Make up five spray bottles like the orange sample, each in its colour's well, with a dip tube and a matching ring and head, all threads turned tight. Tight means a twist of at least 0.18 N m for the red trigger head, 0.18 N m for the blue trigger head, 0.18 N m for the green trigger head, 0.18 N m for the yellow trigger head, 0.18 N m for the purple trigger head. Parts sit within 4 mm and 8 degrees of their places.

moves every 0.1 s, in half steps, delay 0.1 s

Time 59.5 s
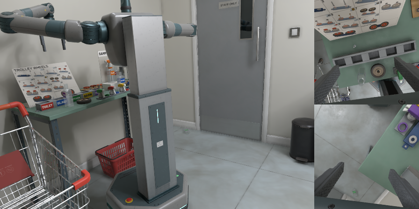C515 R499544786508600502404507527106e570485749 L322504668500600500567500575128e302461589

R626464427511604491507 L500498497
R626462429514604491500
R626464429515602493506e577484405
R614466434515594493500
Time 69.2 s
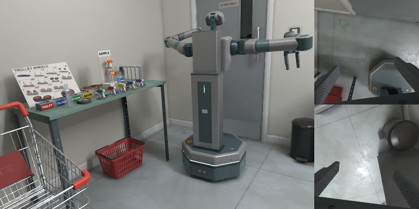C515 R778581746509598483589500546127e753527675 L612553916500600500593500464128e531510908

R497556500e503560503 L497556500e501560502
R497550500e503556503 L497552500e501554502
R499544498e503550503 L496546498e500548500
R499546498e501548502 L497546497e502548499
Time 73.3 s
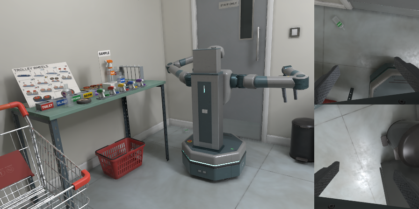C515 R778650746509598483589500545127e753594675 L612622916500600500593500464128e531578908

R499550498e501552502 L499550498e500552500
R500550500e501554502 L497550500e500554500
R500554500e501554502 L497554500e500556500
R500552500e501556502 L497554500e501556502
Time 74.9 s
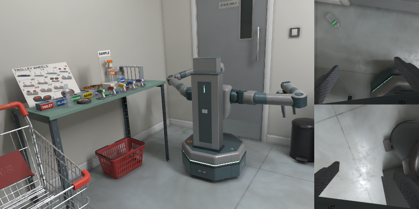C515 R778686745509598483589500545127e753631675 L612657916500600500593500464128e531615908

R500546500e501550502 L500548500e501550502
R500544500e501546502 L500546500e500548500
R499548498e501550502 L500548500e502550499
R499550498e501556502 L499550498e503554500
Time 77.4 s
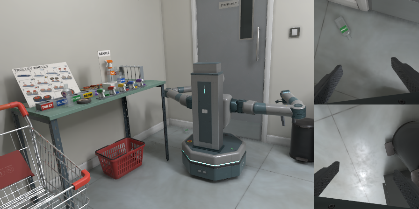C515 R778702746509598483589500545127e754649676 L600714935496598519598507483110e519649904

L452644568523482499496
L455642568524482498500
L455642568524482498497
L455642568523482496500
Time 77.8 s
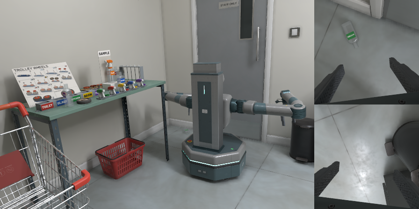C515 R778702746509598483589500545127e754649676 L592737946494595530600508494103e516658902

L452642568523482496496e503548497
L454642570523482496500e506552498
L454642570525482495497e513556500
L455642568525482495500e518564500
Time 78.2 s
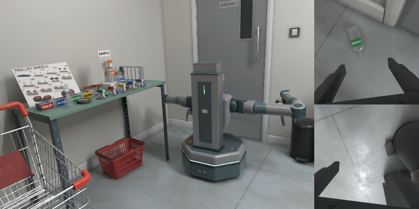C515 R778702746509598483589500546127e754649676 L586757956492592540600507504096e517664902

L457640567523484494497e524568501
L459632563523484494500e530568501
L462620558521486493500
L470592546517490496500
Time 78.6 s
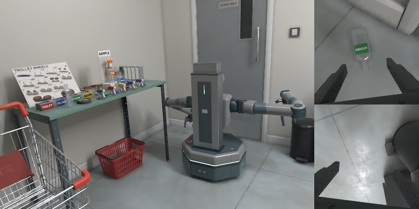C515 R778702746509598483589500546127e754649676 L579780966491586550599503514093e520674902

L480564532512492495500
L490534519
hold
hold
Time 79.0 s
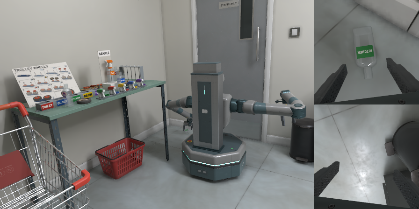C515 R778702746509598483589500546127e754649676 L575791971490583555598500518093e524682902

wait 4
L501498502
hold
hold
hold
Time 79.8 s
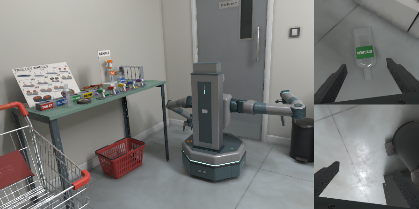C515 R778702746509598483589500545127e754649676 L576791972490583555598500518093e524682902

hold
L498510507
L494522515500500500489
L492542525
L491552533500500500485
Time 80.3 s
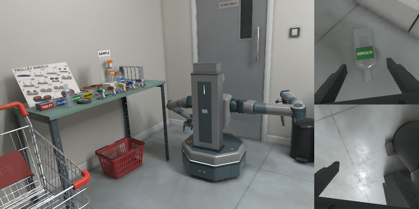C515 R778702746509598483589500546127e754649675 L575793973490583555598500518093e525683902

L494550531
L495538525
L497526518
L496518514
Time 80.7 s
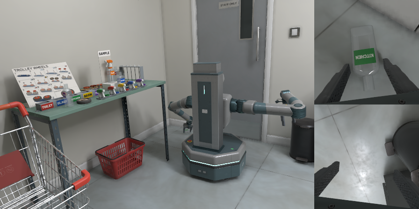C515 R778702746509598483589500546127e754649676 L574801978490583555598500518078e530688903

hold
hold
hold
L500500500500500500477
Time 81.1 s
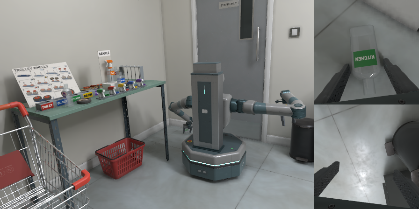C515 R778702746509598483589500546127e754649675 L574802979490583555598500518078e531689903

hold
hold
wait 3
L500496500
L500484500
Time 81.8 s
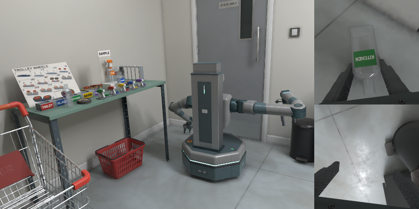C515 R778702746509598483589500545127e754649675 L574802979490583555598500518058e532689903

L500468500
L502452499
L506442495501496494500
L518424485500490484500
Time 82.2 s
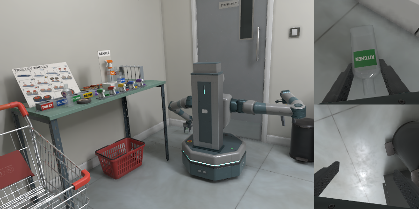C515 R778702746509598482589500545127e754649675 L574797979490583555598499519058e529686903

L531402474501482473500
L545378463501472460500
L555362454499466452500e435440481
L562352449498462447500
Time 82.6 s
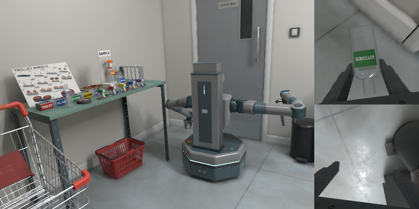C515 R778702746509598482589500545127e754649676 L580779974499584554593481531058e519678901

L565348446495460444500
L565346444494460443500
L568346444493458441500
L568346441490458441500
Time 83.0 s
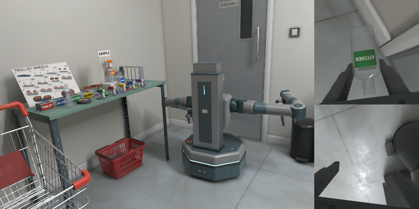C515 R778702746509598483589500545127e754649676 L589758966511584553577459548058e512671898

L568346441487460441500
L568344441484460440500
L566346442483460442500e474460485
L569346443480460441500e481460490
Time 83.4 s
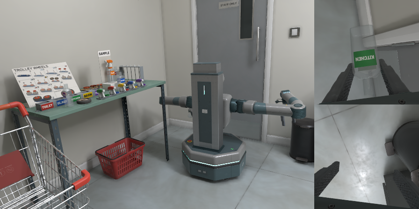C515 R778702746509598482589500545127e754649676 L602731956528581552543441569058e504663893

L568346441478462443500
L568346441476462442500
L568346441476462442500
L566344442473464442500
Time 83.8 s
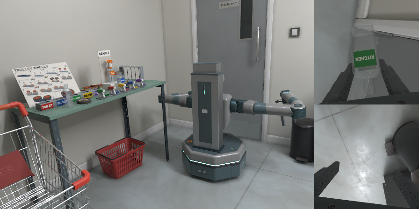C515 R778702746509598482589500545127e754649676 L613706946542576550508443582058e502658892

L566344442471464443500
L567344439468466443500
Re500500500 L567346439467466444500e522470518
L567344439466468443500e528468521
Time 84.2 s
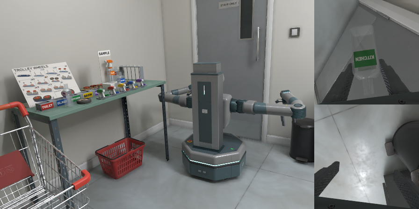C515 R778702746509598482589500545127e754649676 L622684938553570548478457588058e504655893

L565346441464470444500e532464523
L561356445465474448500
L553372451467476454500
L542400463476482465500
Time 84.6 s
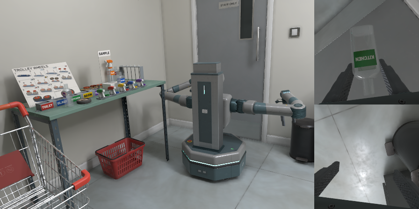C515 R778702746509598482589500545127e754649676 L633658928566560544453488587058e510649898

L530430473482488476500
L516458484490494485500
hold
hold
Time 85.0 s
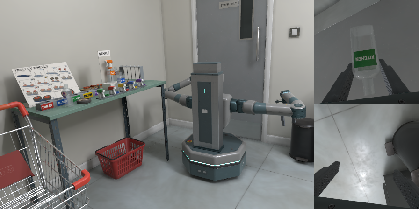C515 R778702746509598483589500546127e754649676 L637649925570556544447500585058e513647900

hold
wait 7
R500492500 L499492498
R500486500e500486500 L499486498e500486500
R500476500e500476500 L499476498e500476500
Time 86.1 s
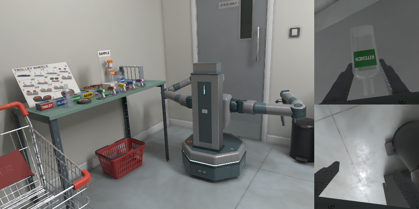C515 R778702746509598483589500545127e754649676 L637649925570556543447500585058e513647900

R499468498e500466500 L497468500e499466498
R499460498e500460500 L497460500e499460498
R499452498e501456502 L497452500e500454500
R499442498e501448502 L499442498e501446502
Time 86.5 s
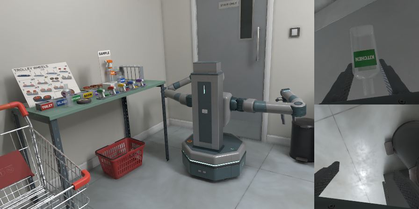C515 R778697746509598483589500546127e754642676 L637644925570556543447500585058e513640900

R500436500e501442502 L499434498e504440502
R500430500e503442503 L499430498e505438503
R500434500e503442503 L500434500e504440502
R499438498e501446502 L500438500e504444502
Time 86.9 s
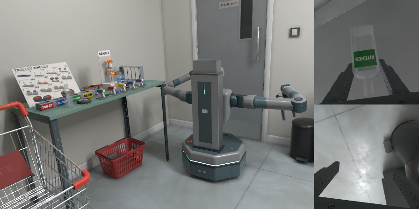C515 R778687745509598483589500546127e754633676 L637633925570556543447500585058e513631900

R499446498e501448502 L500446500e501448502
R499444498e501446502 L499444498e501446502
R500442500e501442502 L499442498e500444500
R498442501e501444502 L499444498e500444500
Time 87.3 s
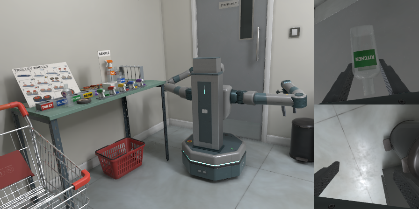C515 R778678745509598482589500545127e754625676 L637624925570556543447500585058e513622900

R498446501e501446502 L497446500e500446500
R499444498e501444502 L497444500e500446500
R499440498e500442500 L497440500e500442500
R499438498e500438500 L499438498e500440500
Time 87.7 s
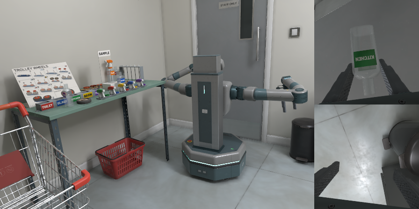C515 R778669746509598483589500545127e754616676 L637616925570556543447500585058e513613900

R499440498e501442502 L499440498e501442502
R499440498e501440502 L499438498e501440502
R500438500e501440502 L499438498e501440502
R500436500e501438502 L499434498e501438502
